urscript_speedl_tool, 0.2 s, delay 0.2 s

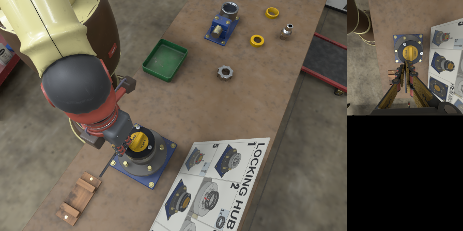R -123 538 159, 0 100 -1, 89 0 -46, 4. Camera 726, 1 91 40, 100 -1 0

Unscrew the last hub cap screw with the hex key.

speedl(in_tool([0.002, -0.011, 0.000, -0.01, 0.01, 2.03]), a=5)
rq_move(255)
